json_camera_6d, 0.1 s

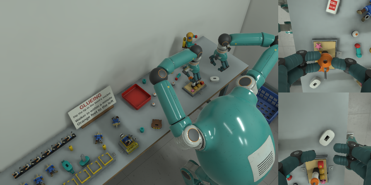R 499 -161 1803, 4 60 80, 65 59 -48, 29, tips 0 -24 130, 12 23 131, -12 22 130. L 315 -85 1728, 3 60 80, -60 -63 49, 18, tips 0 20 130, 12 -14 131, -12 -15 131. Base. Camera 1475, -3 -60 -80
{"right": {"position": [0.499, -0.161, 1.803], "rotation": [0.762, -0.536, 0.363, 0.646, 0.591, -0.482], "gripper": 0.029, "thumb": [0.000, -0.024, 0.130], "index": [0.012, 0.023, 0.131], "middle": [-0.012, 0.022, 0.130]}, "left": {"position": [0.315, -0.085, 1.728], "rotation": [-0.798, 0.495, -0.344, -0.602, -0.628, 0.493], "gripper": 0.018, "thumb": [0.000, 0.020, 0.130], "index": [0.012, -0.014, 0.131], "middle": [-0.012, -0.015, 0.131]}, "base": [0.000, 0.000, 0.000]}

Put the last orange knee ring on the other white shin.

{"right": {"position": [0.499, -0.161, 1.803], "rotation": [0.762, -0.536, 0.364, 0.646, 0.592, -0.482], "gripper": 0.029, "thumb": [0.000, -0.024, 0.130], "index": [0.012, 0.023, 0.131], "middle": [-0.012, 0.022, 0.130]}, "left": {"position": [0.337, -0.095, 1.735], "rotation": [-0.782, 0.516, -0.351, -0.623, -0.611, 0.488], "gripper": 0.003, "thumb": [0.000, 0.013, 0.126], "index": [0.012, -0.009, 0.128], "middle": [-0.012, -0.008, 0.128]}, "base": [0.000, 0.000, 0.000]}
